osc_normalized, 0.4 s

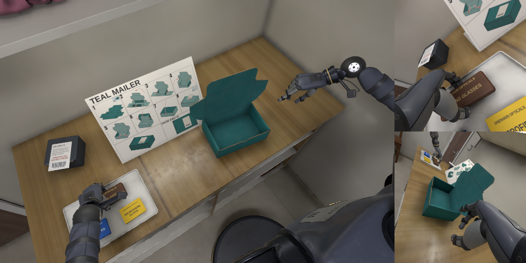R 518 -258 152, 11 25 -96, 39 88 27, 41, tips 15 23 125, 24 102 126, 6 56 126, -10 40 66, -21 39 60. L 469 555 23, 0 0 -100, -99 -16 0, 54, tips 15 -14 124, 23 -83 125, 6 -82 125, -10 -40 63, -21 -39 57. Base. Camera 146 311 870, 47 -19 -86, -39 -92 -1

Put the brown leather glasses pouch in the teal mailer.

[0.000, 0.000, 0.000, 0.000, 0.000, 0.000, 0.31, 0.001, 0.028, 0.000, 0.000, 0.000, 0.000, 0.000, -0.016, 0.000, 0.000, 0.000, 0.000, 0.000, 0.000, 0.000, 0.000, 0.000, 0.000, 0.000, 0.000, 0.000, 0.21, -0.004, -0.014, 0.001, 0.000, 0.000, 0.000, 0.000, 0.000, 0.000, -0.003, 0.001, -0.016, -0.001, -0.001, -0.015, 0.000, 0.000, 0.000]
